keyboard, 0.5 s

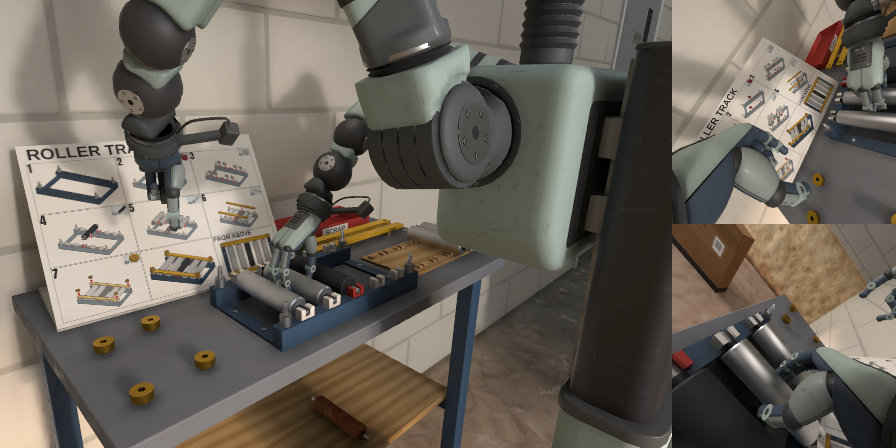R -61 325 729, 1 100 -1, -71 0 -70, 38, tips 13 12 105, 21 63 106, 6 63 105, -8 36 47. L -222 183 614, 1 100 1, 34 0 -94, 29, tips 13 -11 104, 12 -67 105, 5 -37 62, -8 -34 55. Base. Camera 375, 1 29 96, 100 -2 0

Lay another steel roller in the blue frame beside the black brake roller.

R> d5 r48 w6 z3 thumb 0 2 0 index -1 1 0 ring 0 -1 5
